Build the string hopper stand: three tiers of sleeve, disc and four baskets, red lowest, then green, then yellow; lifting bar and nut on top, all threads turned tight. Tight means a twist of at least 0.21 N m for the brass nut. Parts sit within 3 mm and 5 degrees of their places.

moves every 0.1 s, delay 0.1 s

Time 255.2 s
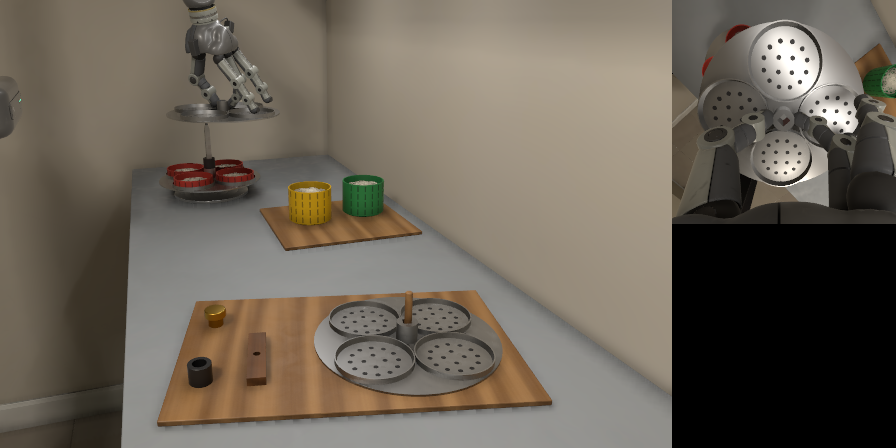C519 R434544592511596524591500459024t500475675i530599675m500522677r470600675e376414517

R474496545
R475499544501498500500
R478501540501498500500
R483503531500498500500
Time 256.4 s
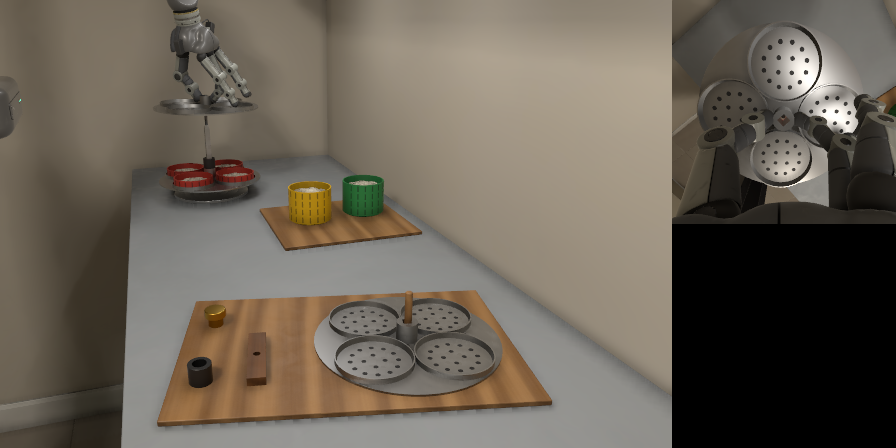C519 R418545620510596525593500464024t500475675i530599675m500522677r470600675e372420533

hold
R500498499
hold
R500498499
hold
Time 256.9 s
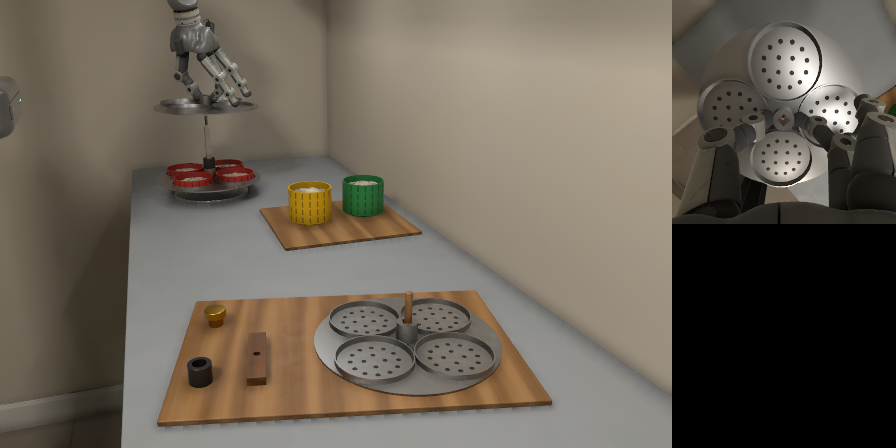C519 R418544620510596525593500464024t500475675i530599675m500522677r470600675e372420533

hold
R499504496500500499500
R497510494500501498500
R497513495
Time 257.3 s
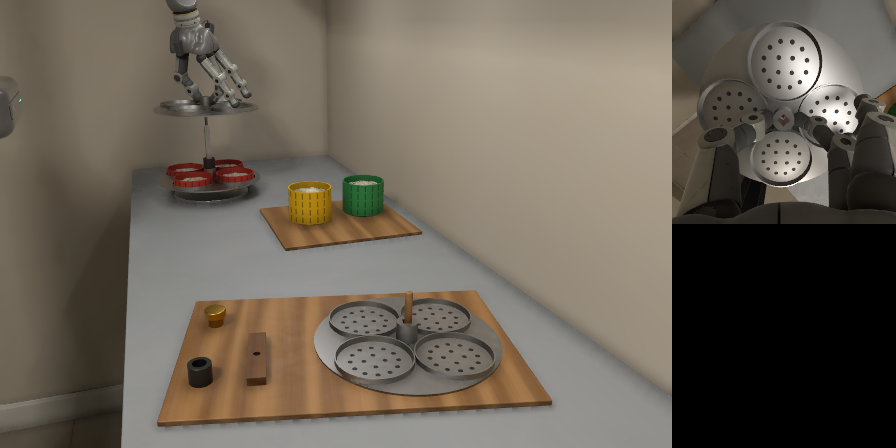C519 R418546619511596525593499463024t500475675i530599675m500522677r470600675e372420533

R499513498
R500514499
R500514499
R499513500
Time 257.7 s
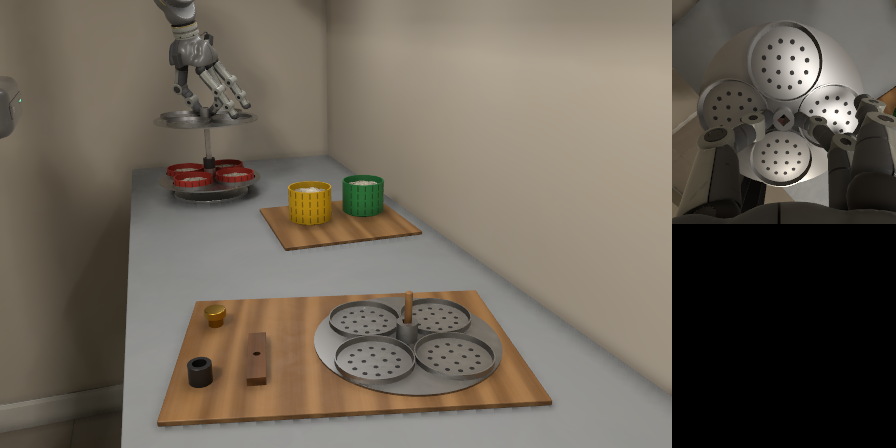C519 R418553618512596525593498463024t500475675i530599675m500522677r470600675e373421535

R499513500
R500515500
R500518499
R500522499
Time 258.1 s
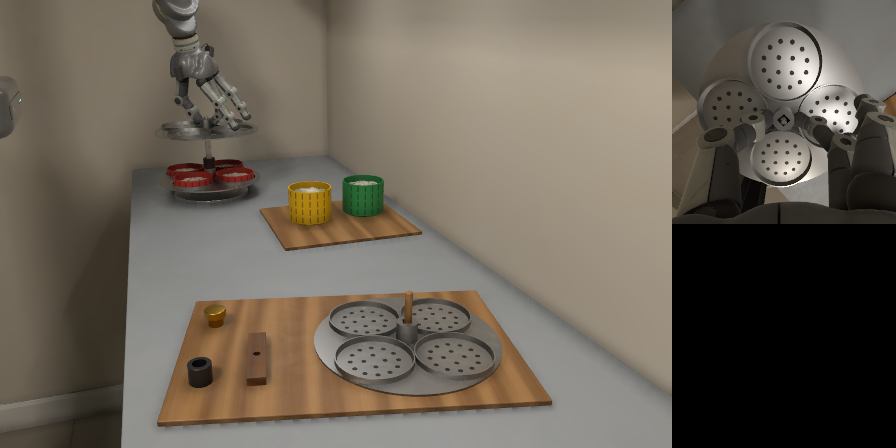C519 R418560618512596525593498463024t500475675i530599675m500522677r470600675e375424538

R500526499
R500526499
R500523499500500500500
R500517499
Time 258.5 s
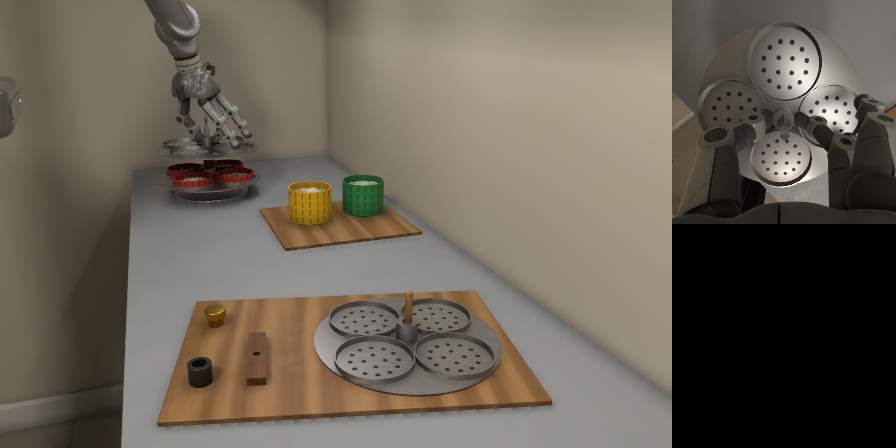C519 R418572618512596525593498463024t500475675i530599675m500522677r470600675e378430543

R500511499
R500505499
hold
hold
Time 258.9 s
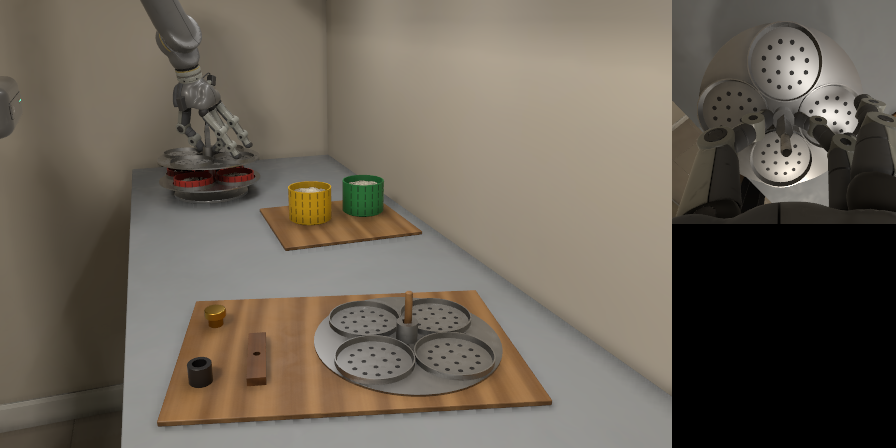C519 R418577618512596525593498463024t500475675i530599675m500522677r470600675e380433546

R500500499t500509497i500499500m500485495
Rt500503499m500495498
Rt500499500i500501500m500501500
Rt500498500i500501500m500502500
Rt500497500m500503500
R500499498t500496500m500504500
R498493490t500487500i500512492m500512500r500512493
R499487481499501500500t500480500i500514491m500520500r500515491
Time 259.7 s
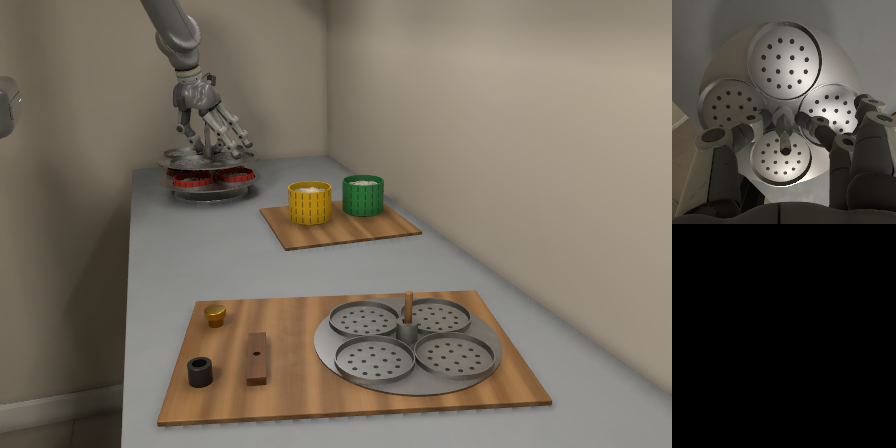C519 R418577618512596525593498463031t500471676i530599675m500526678r470600675e380433546

R509487470498503501500t500475500i500515490m500526500r500514491
R522491463497504502500t500472500i500515489m500528500r500509493
R536498466497506502500t500480500i500512491r500506495
R544503473497507502500i500508493r500505496e524506488
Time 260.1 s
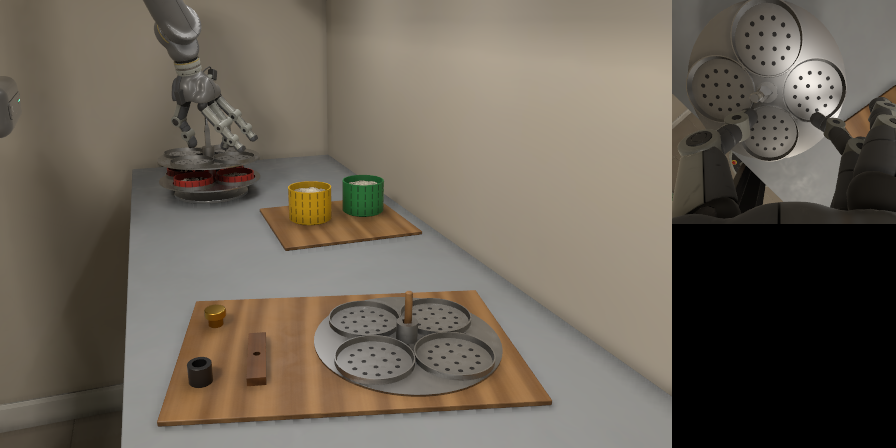C519 R422572606512597522591498460081t500447676i530616664m500552678r470615665e380428538

R548505479498508502500r500507495e526511491
R550504483498508501500i500501499e524512494
R551503485499508500500i500505496r500505496
R551502486499508500500i500505496r500505496
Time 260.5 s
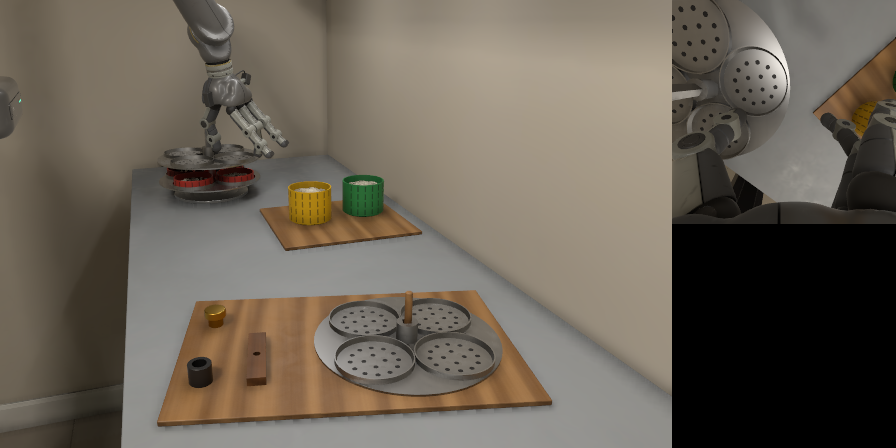C519 R443573595511598517586499449103t500436676i530620661m500562678r470619662e391431534

R551502487499508501500r500505496
R552501487500509500500
R552500488500509500500
R552499488499508500500
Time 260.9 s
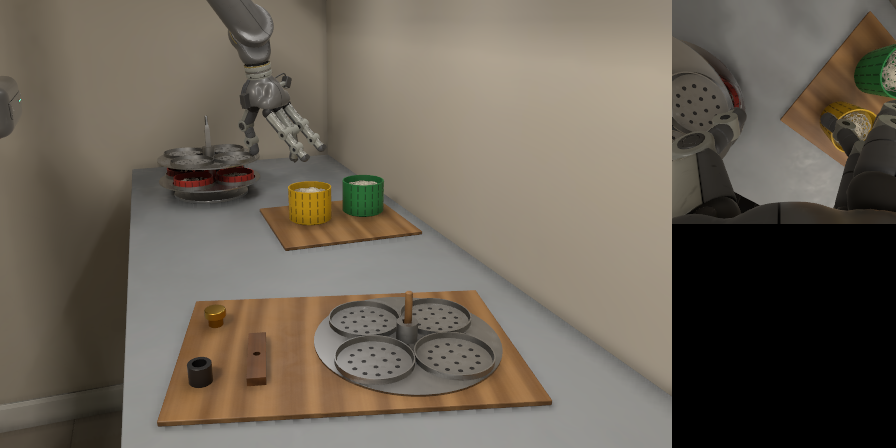C519 R466574589512598515579499438104t500436676i530624658m500562678r470624658e401439532

R552500488499508500500
R552500487499508501500i500502498
R551501486499508501500
R551502485499508501500
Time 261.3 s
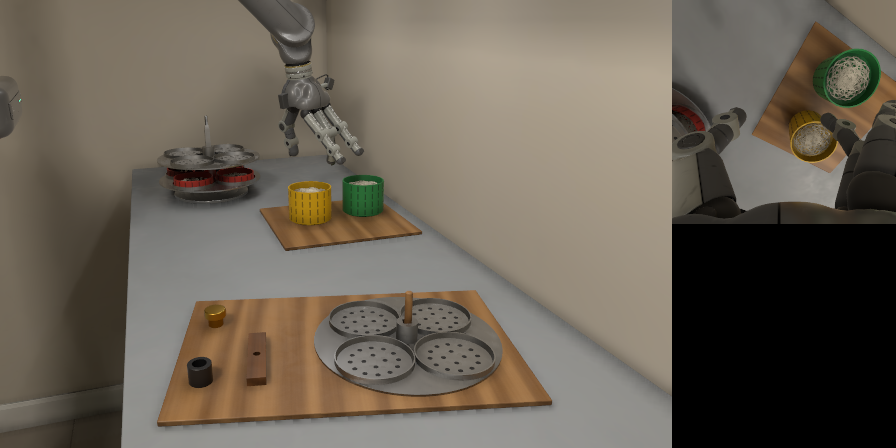C519 R489574583512599512570500429104t500435676i530623658m500562678r470625657e411450532

R548506485498508502500
R544509485498507502500
R534510490499505501500
R522508493500504500500
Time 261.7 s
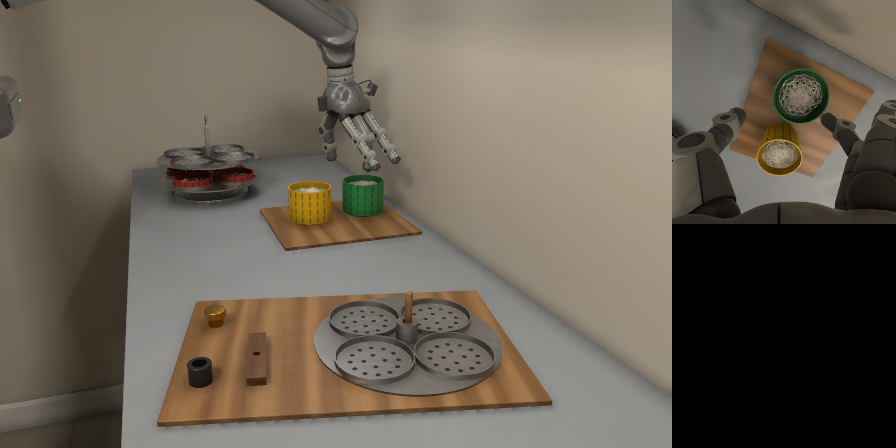C519 R510577576509599507561500421104t500435676i530623659m500562678r470625657e421469531

R510504497
R503501500
hold
hold
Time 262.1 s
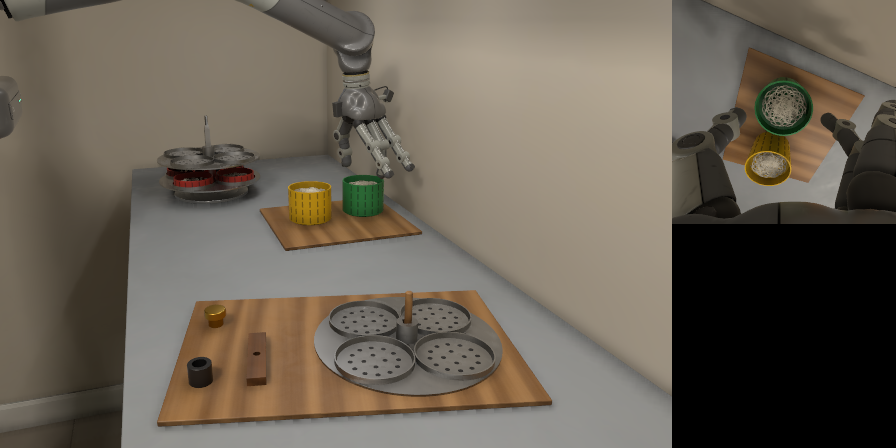C519 R515579574509599507559500419104t500435676i530623659m500562678r470625657e424478530

hold
hold
R500508500500500499500
R501517499
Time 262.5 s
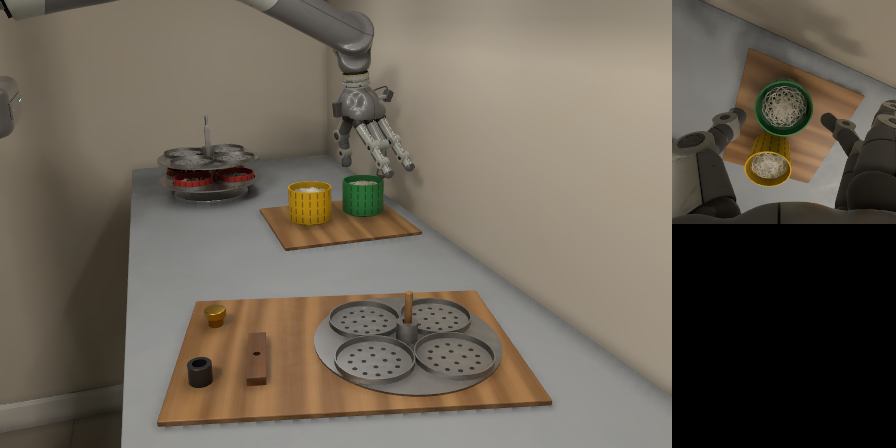C519 R516579574510599507559500419104t500435676i530623659m500562678r470625657e424478530

R501519499
R501514499
R499508499
hold
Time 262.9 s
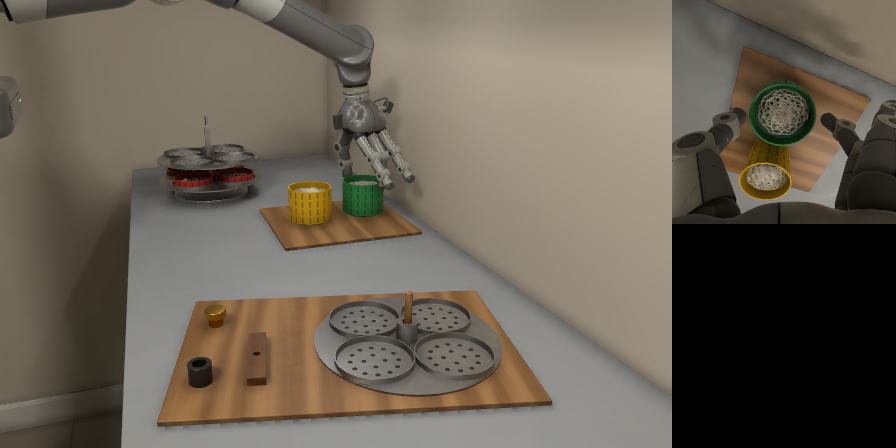C519 R516586574510599507559500419104t500435676i530623659m500562678r470625657e425482531

hold
R500501500t500504500i500502498m500495500
Rt500505500
Rm500495500
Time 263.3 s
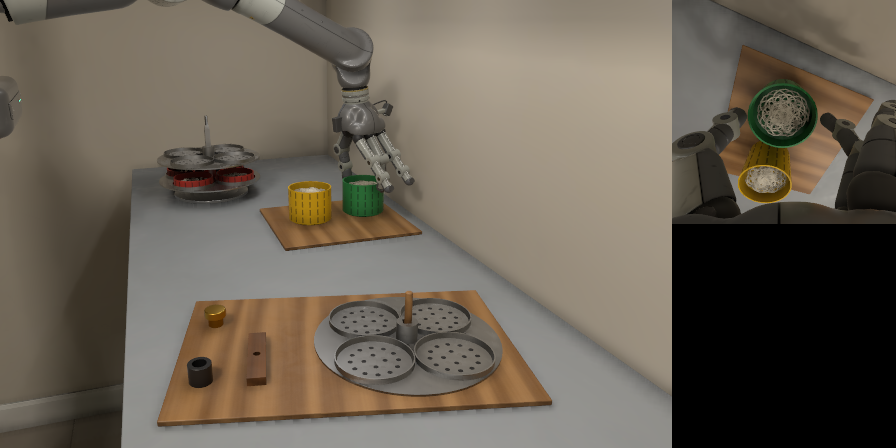C519 R516587574510599507559500419101t500437676i530623659m500560678r470625657e425482531

Rm500495500
Rt500502500m500495500
Rt500502500m500495500
Rt500499500m500499500
Rt500502500i500501499m500495500r500498502
Ri500498501r500494505
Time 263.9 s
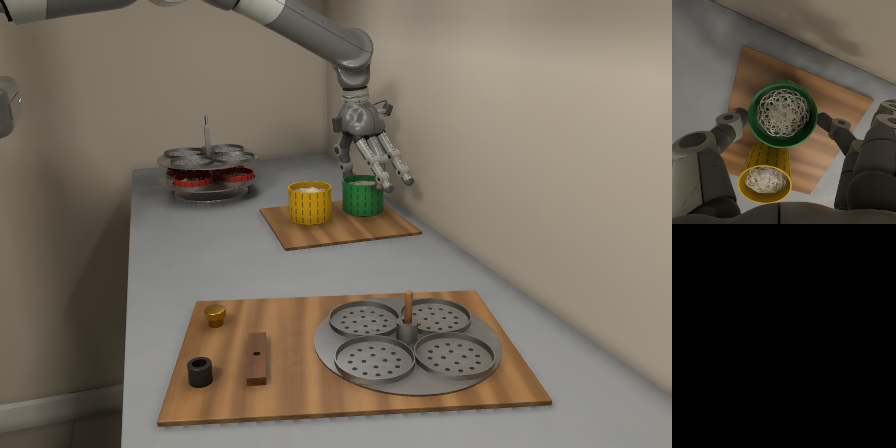C519 R516587574510599507559500419093t500439676i530622659m500555678r470625657e425482531

R500499500t500504500i500496503m500494500r500493506
R500494500t500505500i500497503m500494500r500494505
R498488501i500499500r500493505
R491485506500498500500i500501499
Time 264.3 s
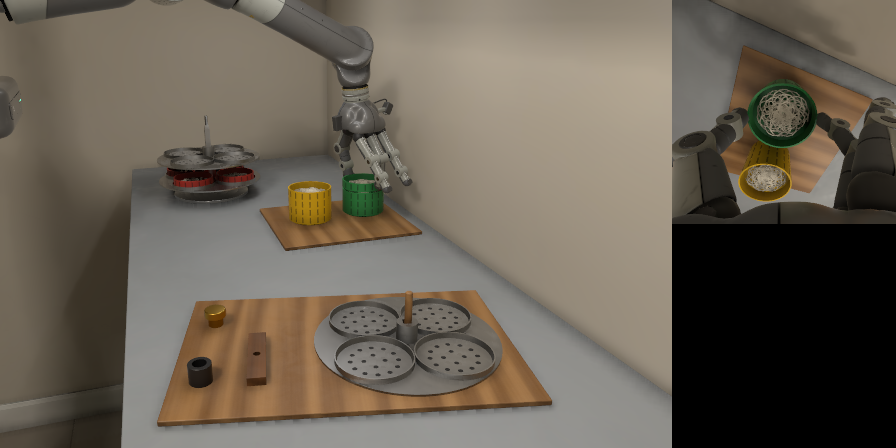C519 R516585574510599507559500419091t500440676i530615665m500554678r470618663e425481530

R481485513500496500500i500499500r500495504
R470486521500494501500i500495504r500495504
R463487526500493501500
R459489528500492500500i500495503r500499500
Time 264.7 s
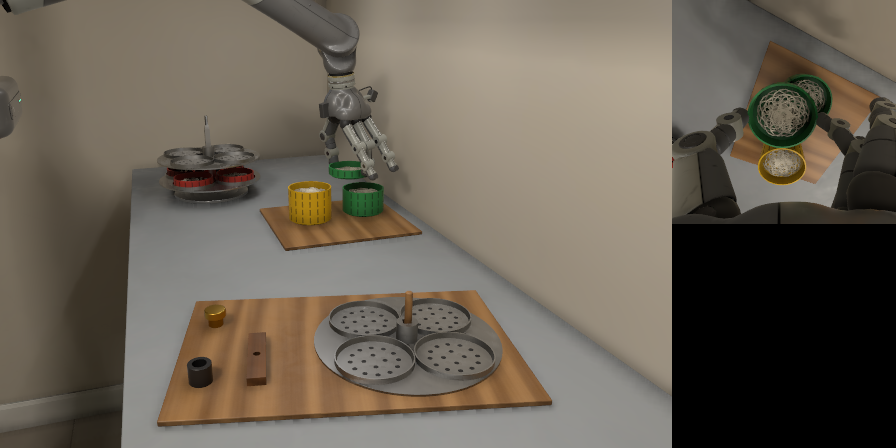C519 R506579581509599508564500423091t500440676i530613666m500554678r470611668e421471533

R458490528500491500500i500499500r500502498e482473509
R458491529499491501500r500501499e483479508
R459491529499492501500i500499501r500497501
R459492529500492500500
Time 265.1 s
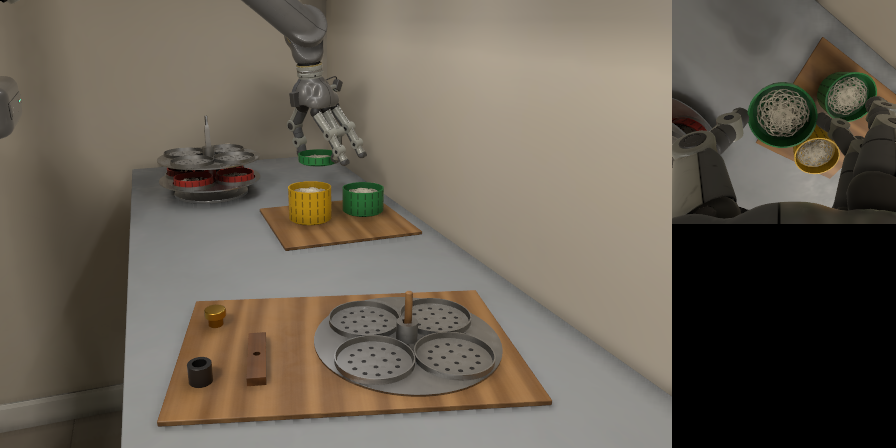C519 R487575594508599509574500432091t500440676i530611668m500554678r470611667e413459537

R458492529500491500500
R459491529500491501500
R460492529500491501500i500500499
R460493529500491501500
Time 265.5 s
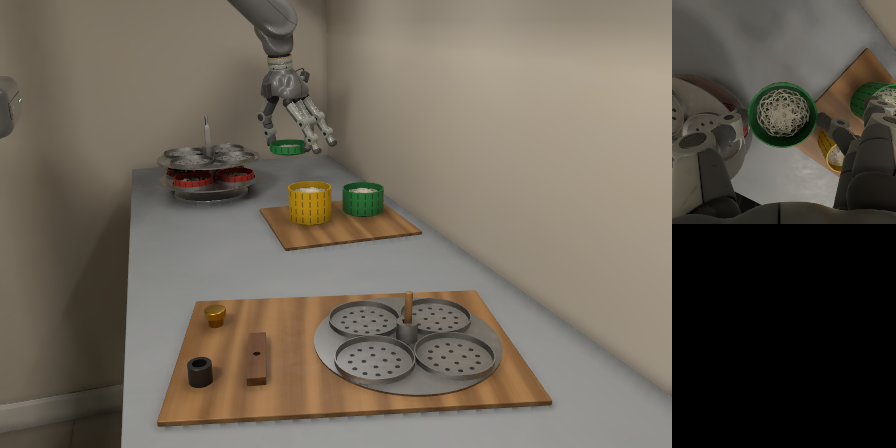C519 R469571608507599510582500443091t500440676i530608670m500554678r470607669e404451542

R459493529500491500500
R458493529500492500500i500500501
R458494529500492501500
R458495529500492501500
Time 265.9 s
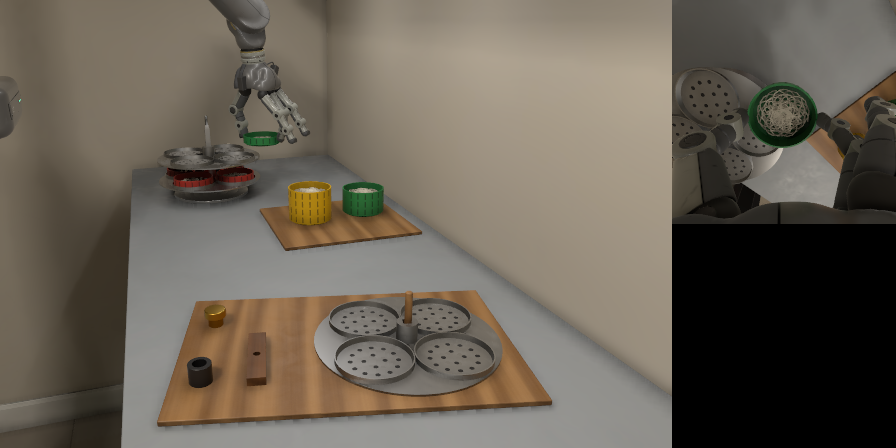C519 R451568621506599511589500454091t500440676i530609669m500554678r470607669e395447547

R459497528500492500500i500501499
R459499525500493500500i500504497
R461502521500495500500
R470505514500497500500i500500499
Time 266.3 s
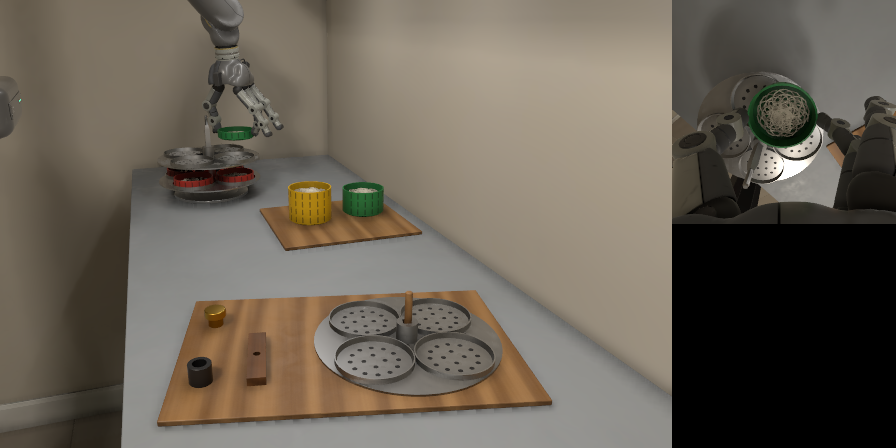C519 R432567633504599511594500465091t500440676i530611668m500554678r470607669e387446553

R480506507500498500500
R490504502i500497501
R497501500
hold
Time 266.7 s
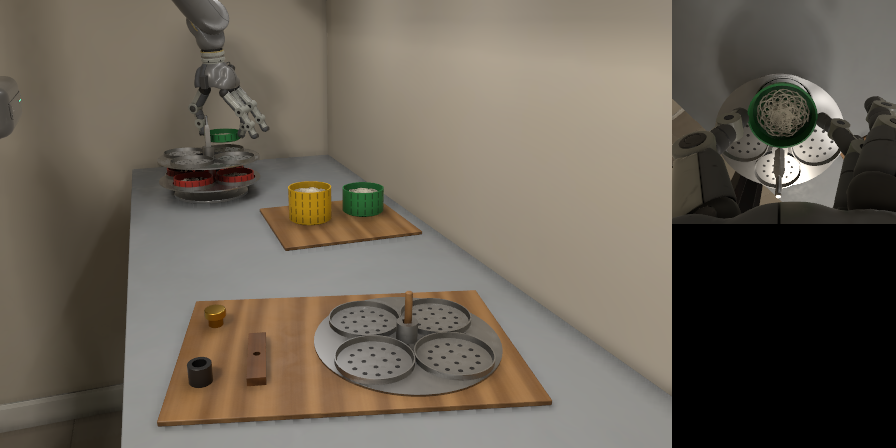C519 R425570636504599511594499467091t500440676i530609668m500554678r470607669e383446556

hold
hold
R501507500501500500500
R501513500
R501514499
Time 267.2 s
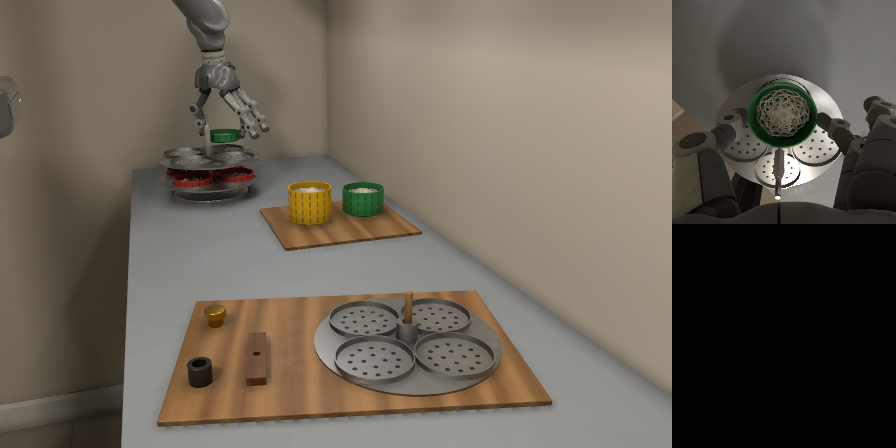C519 R425571636504599512594500467091t500440676i530608669m500554678r470607669e383446556

R501511500
R500508500
R500506500
R500504500
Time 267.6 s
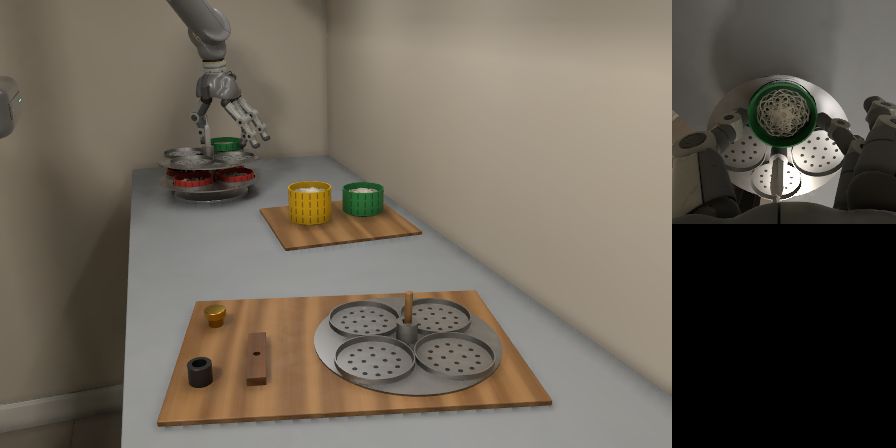C519 R425576636504599512594500467091t500440676i530608669m500554678r470607669e384449557

hold
hold
hold
Rt500502500m500497500
R500501500t500501500m500499500
